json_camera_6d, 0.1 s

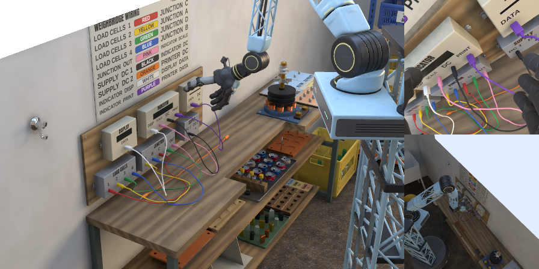R 1 -158 2350, -72 42 55, 68 31 67, 130, tips 0 -78 176, 30 74 178, 0 75 178, -30 74 178. Base. Camera 2041, 1 -89 -45
{"arm": {"position": [0.001, -0.158, 2.350], "rotation": [-0.114, -0.854, 0.508, 0.681, 0.306, 0.665], "gripper": 0.130, "thumb": [0.000, -0.078, 0.176], "index": [0.030, 0.074, 0.178], "middle": [0.000, 0.075, 0.178], "ring": [-0.030, 0.074, 0.178]}, "base": [0.000, 0.000, 0.000]}

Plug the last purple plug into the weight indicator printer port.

{"arm": {"position": [-0.008, -0.148, 2.353], "rotation": [-0.165, -0.921, 0.354, 0.663, 0.162, 0.731], "gripper": 0.114, "thumb": [0.000, -0.072, 0.176], "index": [0.030, 0.064, 0.178], "middle": [0.000, 0.064, 0.178], "ring": [-0.030, 0.065, 0.178]}, "base": [0.000, 0.000, 0.000]}
